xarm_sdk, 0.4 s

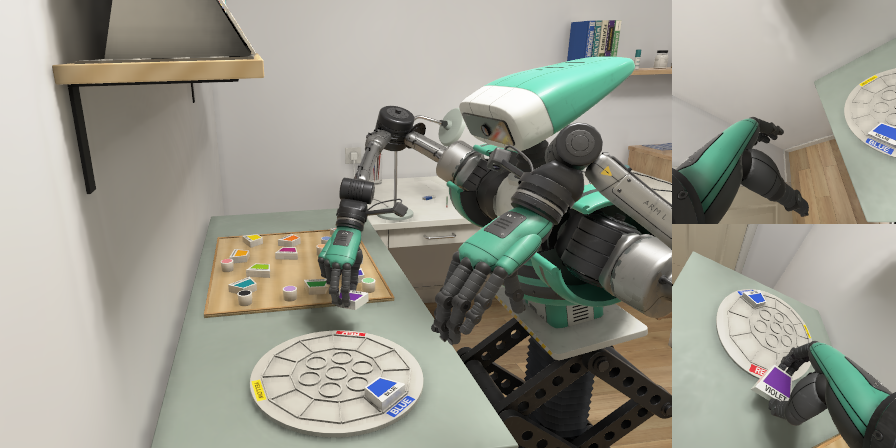R 435 -48 83, 0 -1 -100, 50 86 -1, 40, tips 15 19 124, 24 74 125, 6 74 125, -10 42 56, -22 42 51. L 336 386 256, 0 0 -100, -96 -29 0, 96, tips 15 12 123, 21 -106 124, 4 -106 125, -13 -107 122, -28 -104 102. Base. Camera 585 939 570, -12 -94 -32, -99 14 -2
right.set_servo_cartesian([434.8, -47.8, 82.8, -179.5, 0.1, 149.7])
right.set_gripper_position(356)
right.move_thumb(15.2, 18.8, 124.3)
right.move_index(23.9, 73.9, 125.2)
right.move_middle(6.0, 74.0, 125.3)
right.move_ring(-10.0, 42.4, 55.9)
right.move_little(-21.8, 41.7, 50.9)
left.set_servo_cartesian([335.9, 386.2, 255.6, -179.9, 0.0, -73.2])
left.set_gripper_position(850)
left.move_thumb(15.1, 12.0, 123.1)
left.move_index(21.1, -105.7, 124.2)
left.move_middle(4.0, -106.2, 125.3)
left.move_ring(-12.5, -106.9, 121.5)
left.move_little(-28.1, -104.4, 102.2)
base.move(0.0, 0.0, 0.0)

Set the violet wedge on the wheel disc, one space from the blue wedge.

right.set_servo_cartesian([406.5, 34.6, 80.9, -179.9, 0.1, 122.6])
right.set_gripper_position(224)
right.move_thumb(17.4, 47.7, 116.3)
right.move_index(22.6, 59.5, 122.2)
right.move_middle(5.5, 59.7, 121.1)
right.move_ring(-10.1, 42.6, 55.8)
right.move_little(-21.3, 41.3, 51.1)
left.set_servo_cartesian([336.1, 386.3, 255.4, -179.9, -0.1, -73.2])
